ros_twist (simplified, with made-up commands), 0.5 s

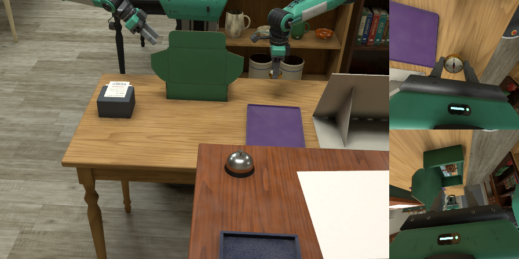R 476 -89 207, -6 70 -71, -99 -10 -1, 49. L 502 381 116, 1 0 -100, -100 -9 -1, 48. Base. Camera 2074 331 954, -80 -13 -58, -16 99 0

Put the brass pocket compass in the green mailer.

right_twist: {linear: {x: 0.001, y: 0.000, z: 0.000}, angular: {x: 0.00, y: 0.00, z: 0.00}}
right_gripper: {position: 0.049}
left_twist: {linear: {x: -0.065, y: -0.187, z: 0.000}, angular: {x: 0.00, y: 0.00, z: 0.00}}
left_gripper: {position: 0.038}
cmd_vel: {linear: {x: 0.000, y: 0.000}, angular: {z: 0.000}}
